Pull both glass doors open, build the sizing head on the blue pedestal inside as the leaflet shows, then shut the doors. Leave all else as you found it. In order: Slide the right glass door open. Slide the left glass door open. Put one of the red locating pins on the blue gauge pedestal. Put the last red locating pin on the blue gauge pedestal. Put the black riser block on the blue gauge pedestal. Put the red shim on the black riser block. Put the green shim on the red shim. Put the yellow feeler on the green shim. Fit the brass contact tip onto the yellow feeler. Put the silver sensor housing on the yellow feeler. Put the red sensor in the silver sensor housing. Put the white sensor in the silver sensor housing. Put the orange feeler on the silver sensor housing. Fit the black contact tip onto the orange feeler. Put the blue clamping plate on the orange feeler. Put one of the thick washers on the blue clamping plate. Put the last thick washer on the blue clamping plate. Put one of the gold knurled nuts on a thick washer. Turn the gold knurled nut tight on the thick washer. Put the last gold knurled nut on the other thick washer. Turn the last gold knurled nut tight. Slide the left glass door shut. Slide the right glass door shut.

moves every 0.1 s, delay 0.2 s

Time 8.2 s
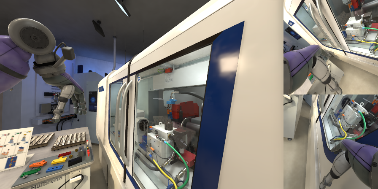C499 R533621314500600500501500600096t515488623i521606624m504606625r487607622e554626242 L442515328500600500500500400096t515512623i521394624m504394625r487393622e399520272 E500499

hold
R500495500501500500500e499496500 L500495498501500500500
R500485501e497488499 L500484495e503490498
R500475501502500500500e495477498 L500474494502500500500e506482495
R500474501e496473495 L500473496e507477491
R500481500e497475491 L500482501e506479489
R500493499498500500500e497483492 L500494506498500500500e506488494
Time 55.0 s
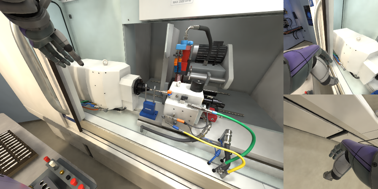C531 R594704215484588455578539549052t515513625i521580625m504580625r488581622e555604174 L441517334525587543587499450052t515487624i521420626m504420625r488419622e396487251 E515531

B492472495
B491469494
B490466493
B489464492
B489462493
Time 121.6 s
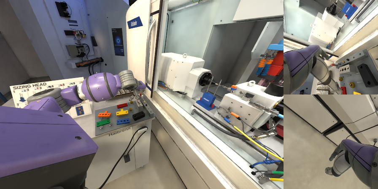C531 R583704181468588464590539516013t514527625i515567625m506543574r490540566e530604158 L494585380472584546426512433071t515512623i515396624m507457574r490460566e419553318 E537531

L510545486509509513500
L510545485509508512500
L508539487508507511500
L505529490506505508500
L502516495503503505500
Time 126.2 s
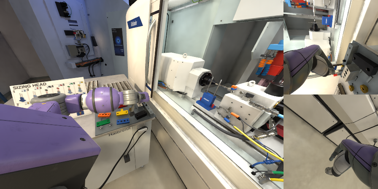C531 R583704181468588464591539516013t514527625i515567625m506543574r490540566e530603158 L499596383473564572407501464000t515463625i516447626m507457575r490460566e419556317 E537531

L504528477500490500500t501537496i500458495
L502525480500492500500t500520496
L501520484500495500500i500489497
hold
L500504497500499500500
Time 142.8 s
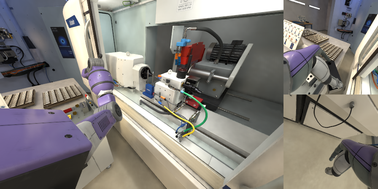C531 R583704181468588464590539516013t514527625i515567625m506543574r490540566e530603158 L412562418502572570600503494052t522500625i514411626m507455563r490457556e463569326 E537531

L512493528500518500500
L511494527500516500500
L509495521501513499500
L507497515501510499500
L504498508
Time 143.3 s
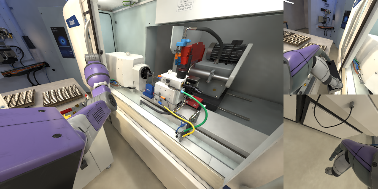C531 R583704181468588464590539516013t514527625i515567625m506543574r490540566e530603158 L418559432522572566593504464052t522500625i514411626m507455563r490457556e457559330 E537531

L501499502500502500500
hold
hold
L500500500 B501500499
Lt503467498i502529497 B506500491
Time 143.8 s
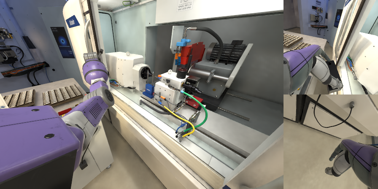C531 R583704181468588464590539516013t514527625i515567625m506543574r490540566e530603158 L420558435528572564590504457052t522500625i514411626m507455563r490457556e456557330 E537531

B517500475
B529500458
B540499443
Lt499466498 B547498434
B549498430
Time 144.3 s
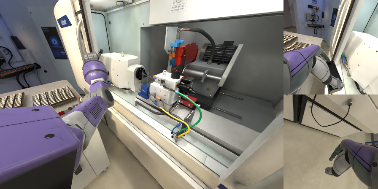C531 R583704181468588465591539516013t514527625i515567625m506543574r490540566e531604160 L420558435528571564590503457052t524500625i513412626m507455563r490457556e461557334 E537531

B548498432
B542498440
B532499455
B520500471
hold
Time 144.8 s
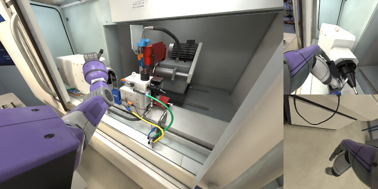C532 R583704180468588464590540516013t514527625i515567625m506543574r490540566e530603158 L420559435527572564590504457052t523500625i513412626m507455563r490457556e458557331 E537531

Lt498467498
hold
hold
hold
hold
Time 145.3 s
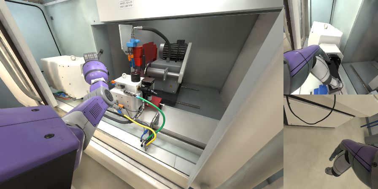C531 R583704181468588464591539516013t514527625i515567625m506543574r490540566e531604159 L420558435528571564590504457052t521500625i513411626m507455563r490457556e456557331 E537531

hold
hold
hold
L499502500500500499500
L497504500500500498500
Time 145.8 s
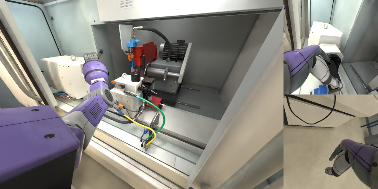C531 R583704181468588464590539516013t514527625i515567625m506543574r490540566e530603158 L420558435528571564590504457052t521500625i513411626m507455563r490457556e456557330 E537531

L496505500500499498500
L496504500500499498500
L498505500
L498505500500500499500
L499505500
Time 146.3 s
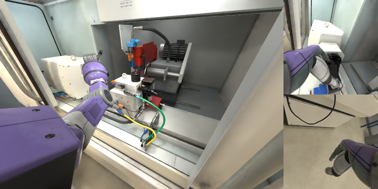C531 R583704181468588464590539516013t514527625i515567625m506543574r490540566e530603158 L419560435529571565591501458052t521500625i513411626m507455563r490457556e455557330 E537531

L499505500
L500505500
L501505500
L500503499
hold
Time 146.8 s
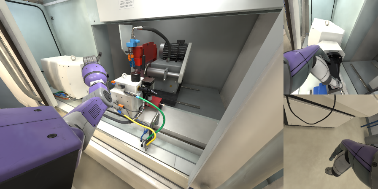C531 R583704181468588464590539516013t514527625i515567625m506543574r490540566e530603158 L418563435530571564591500458052t521500625i513411626m507455563r490457556e455559330 E537531

L500499500
hold
hold
hold
L500502499
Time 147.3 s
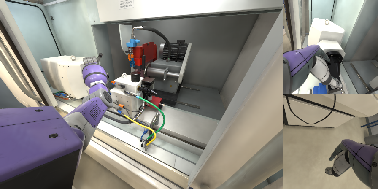C531 R583704181468588464590539516013t514527625i515567625m506543574r490540566e530603158 L418564435530571564591500458052t520500625i513411626m507455563r490457556e455559330 E537531

L500514499
L500529500
L500540500
L500545500
L501552501
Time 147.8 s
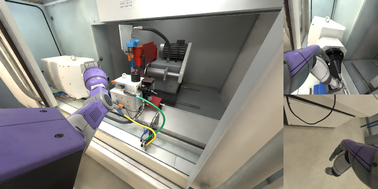C531 R583704181468588464590539516013t514527625i515567625m506543574r490540566e530604159 L418573436530570565591500458052t525501625i513412626m507455563r490457556e455564328 E537531

L500552501t494468499i503531498
L499548500
L499542500t492468499
L499533501
L499523501
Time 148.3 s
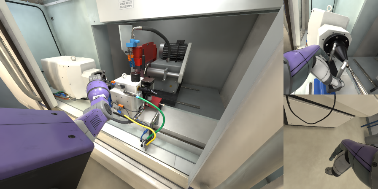C531 R583704181468588464590540516013t514527625i515567625m506543574r490540566e530603159 L418594436530570565591501458052t527500625i514410626m507455563r490457556e454572324 E537531

L499514500t491468499
hold
hold
hold
L499501501500500500500t490467499i503531497
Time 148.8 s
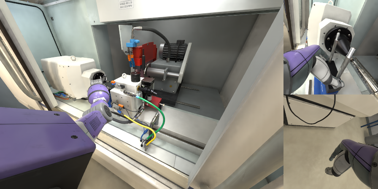C531 R583704181468588464590539516013t514527625i515567625m506543574r490540566e530604159 L418598436529570565591501459052t527500625i515411626m507455563r490457556e453573324 E537531

hold
hold
hold
L499500500500500500500
hold
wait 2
